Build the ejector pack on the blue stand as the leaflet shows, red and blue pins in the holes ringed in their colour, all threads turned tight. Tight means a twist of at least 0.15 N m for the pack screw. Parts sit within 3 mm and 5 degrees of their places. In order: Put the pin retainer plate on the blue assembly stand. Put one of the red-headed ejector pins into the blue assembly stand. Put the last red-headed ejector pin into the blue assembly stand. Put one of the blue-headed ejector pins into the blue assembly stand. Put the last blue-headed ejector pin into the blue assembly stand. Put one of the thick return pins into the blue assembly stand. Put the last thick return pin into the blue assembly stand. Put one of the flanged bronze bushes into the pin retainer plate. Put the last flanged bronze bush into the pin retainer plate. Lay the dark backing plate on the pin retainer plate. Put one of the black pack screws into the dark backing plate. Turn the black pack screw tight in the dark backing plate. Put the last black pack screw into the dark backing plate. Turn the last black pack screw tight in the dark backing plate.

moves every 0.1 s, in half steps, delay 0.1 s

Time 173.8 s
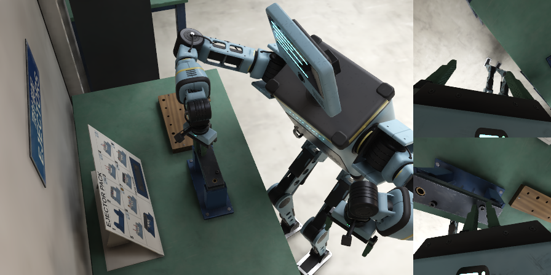C550 R495841512500600500417500555019e485784588 L599813410500600500425500566110e668792404

R500498500500392500500e497508501
R500500500500392500500
R500500500500390500500
R500500500500388500500e497510501
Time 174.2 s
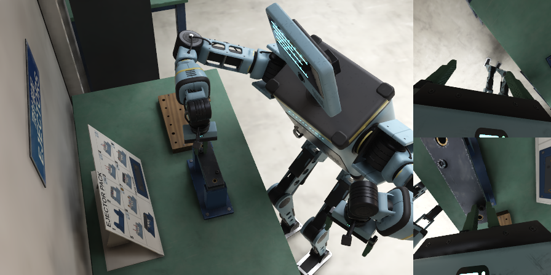C550 R496841512500600500403500477019e485786588 L599813410500600500425500566110e668792404

R500498500500388500500
R500500500500390500500
R500502500500390500500e497510501
R500500500500390500500
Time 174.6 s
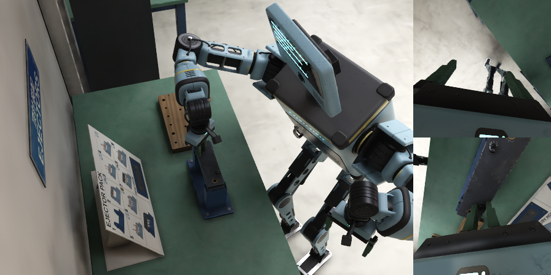C550 R495841512500600500452500412019e484790588 L599813410500600500425500566110e668792404

R500498500500390500500
R500500500500390500500e498508499
R500500500500392500500
R500500500500390500500
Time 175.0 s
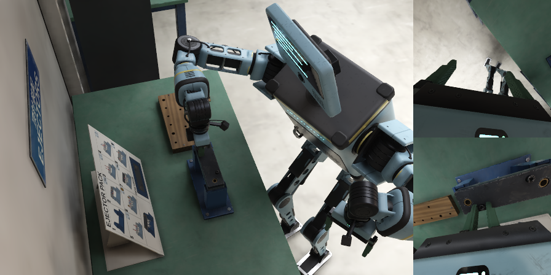C550 R495841512500600500531500405019e484791588 L599813409500600500425500566110e668793404

R500500500500388500500e498508499
R500500500498390499500
R500500500500392500500
R500500500500398500500e498510499
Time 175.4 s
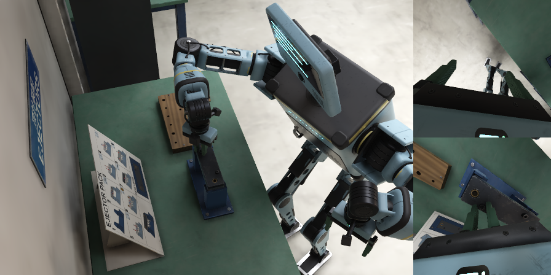C550 R495841512501600500591499459019e483793588 L599813410500600500425500566110e668792404

R500498500500436500500
R500500500
hold
R500500500500500500481
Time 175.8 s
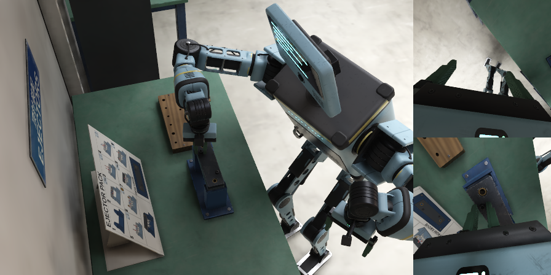C550 R495841512500600500600500496019e483795587 L599813410500600500425500566110e668793404

hold
hold
hold
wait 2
R500500500500544500500
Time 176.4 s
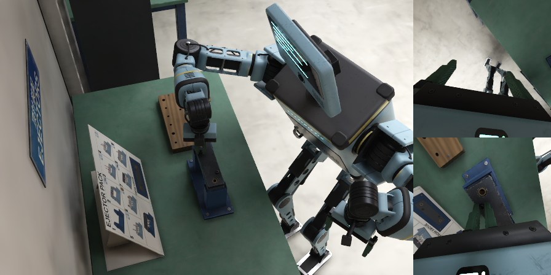C550 R496841512500600500600500496012e483795587 L599813409500600500425500566110e668793404

R500500500500590500500e502490501
R500500500500606500500
R500500500500606500500
R500500500500606500500e503486503
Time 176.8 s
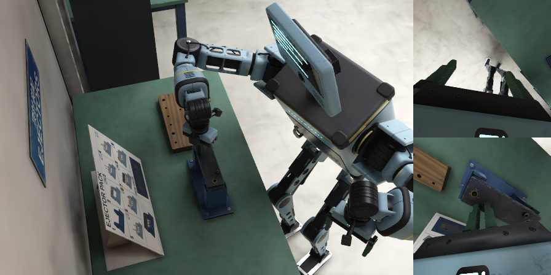C550 R496841512501600500579500438012e483794588 L599813410500600500425500566110e668792404

R500500500500606500500
R500500500500606500500
R500500500500608500500e503490499
R501500498502608501500
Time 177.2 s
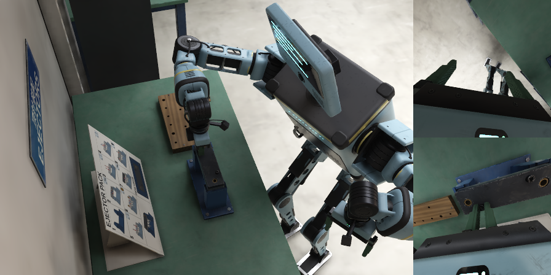C550 R495841512501600500511500401012e483792588 L599813410500600500425500566110e668792404

R501500498502606501500
R501500498500606500500e504484502
R501500498500608500500
R501498498500608500500
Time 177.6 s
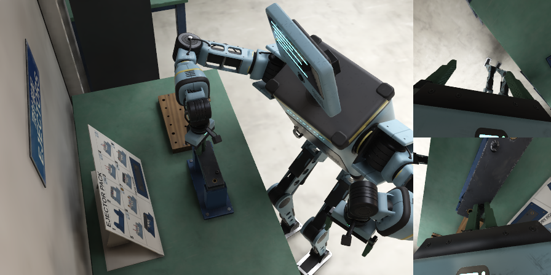C550 R496841512500600500436500423012e484789588 L599813410500600500425500566110e668792404

R499498497500606500500e503488503
R499498497500608500500
R499498497500608500500
R499498497499606502500e504486502
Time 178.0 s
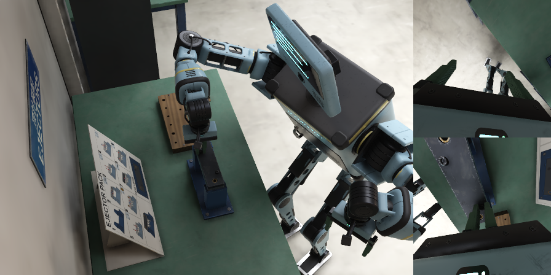C550 R496841512500600501400501493012e485787588 L599813410500600500425500566110e668793404

R499498497499606502500
R499498497499608502500e505482504
R499498497499608502500
R499498497500608500500
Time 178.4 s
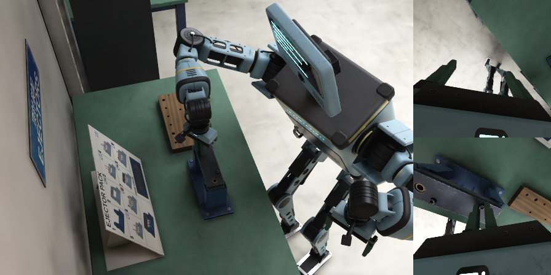C550 R496841512500600500426500567012e486784588 L599813410500600500425500566110e668792404

R500498500498608499500e506484502
R502498501500606500500
R503498499500606500500
R501498498500610500500e507482499
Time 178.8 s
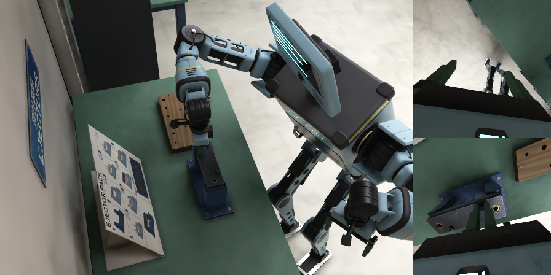C550 R495841512500600500496500600011e487781588 L599813410500600500425500566110e668792404

R501498498500604500500
R501498498500564500500
hold
hold
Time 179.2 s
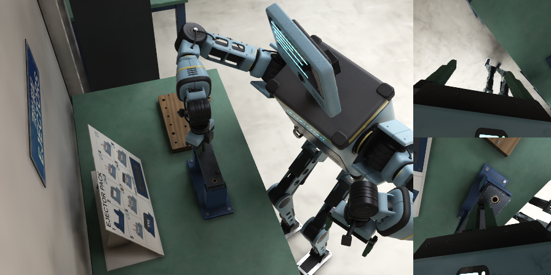C550 R496841512501600501552499585012e488778588 L599813410500600500425500566110e668793404

hold
R498498499499546502500
R498498499499586502500e506484500
R498498499500564500500
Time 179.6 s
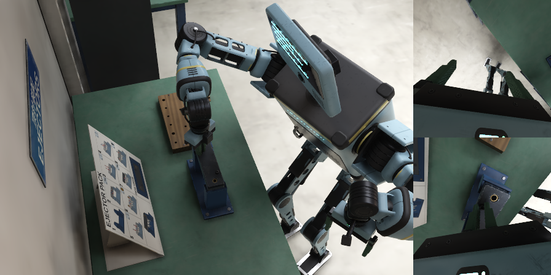C550 R496841512500600500571500571011e488778588 L599813410500600500425500566110e668793404

R499500497500522500500
hold
hold
R499500497497500501511
hold
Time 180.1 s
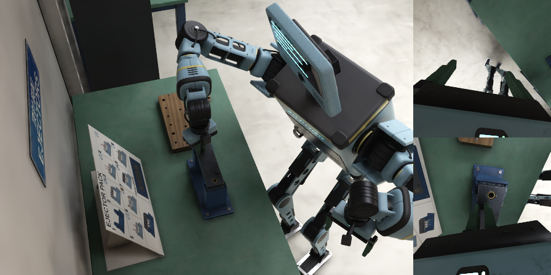C550 R496841512500600501582499557011e488776588 L599813410500600500425500566110e668792404

R500500500500500500500
hold
hold
R500500500
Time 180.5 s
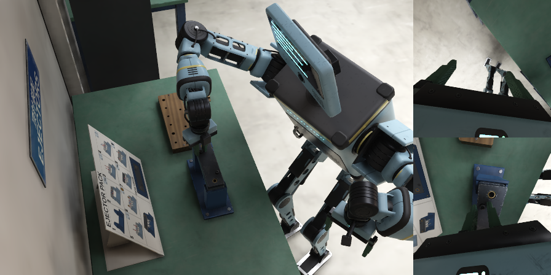C550 R496841512500600500583500557022e488776588 L599813410500600500425500566110e668792404

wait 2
R499474502
R497448507500500500540
R492432529500496500540
R487432557500492500540e506508559
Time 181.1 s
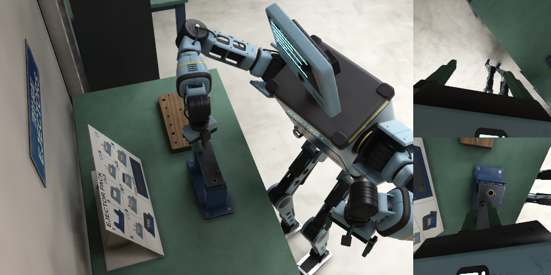C550 R495835513500600500583500556030e489774589 L599813409500600500425500566110e668792404

R481442577500492500500e503528575
R478456588500492500500e506534578
R477462592502492501500
R476462594502492501500
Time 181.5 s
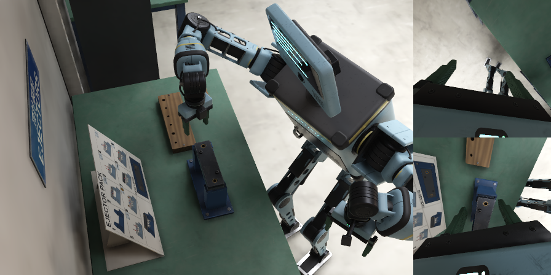C550 R492823528500600499579500561070e491778604 L599813410500600500425500566110e668793404

R477462590501492498500
R478464588501492498500e518538562
R482470575502492501500e515532547
R486480555e513518531
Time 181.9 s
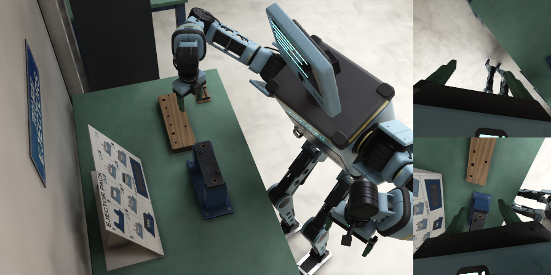C550 R487814548500600499575500566070e495785620 L599813410500600500425500566110e668793404

R493490527e508506516
hold
R500500500
hold
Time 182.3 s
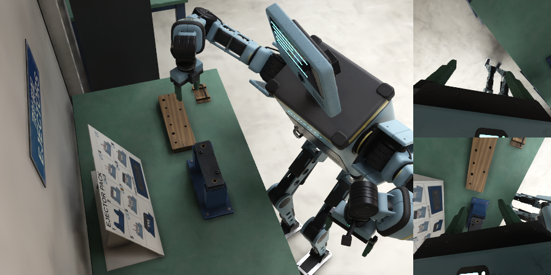C550 R485812555500600500574500568070e497787625 L599813410500600500425500566110e668793404

hold
hold
R500500500
hold
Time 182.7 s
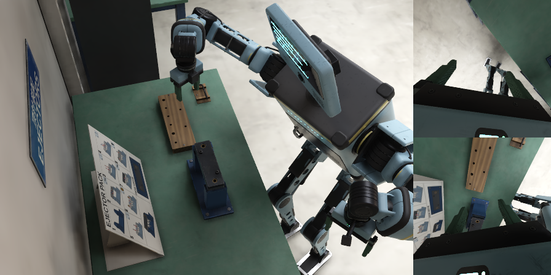C550 R485812555500600500574500568070e497787624 L599813410500600500425500566110e668793404

hold
hold
hold
hold
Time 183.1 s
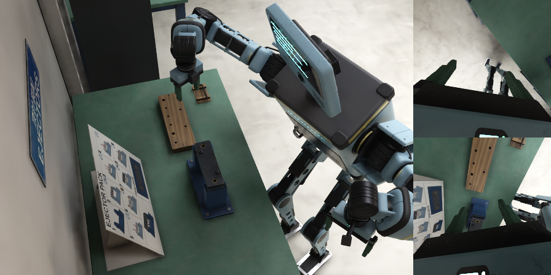C550 R485812555500600500574500567070e497787624 L599813410500600500425500566110e668793404

done
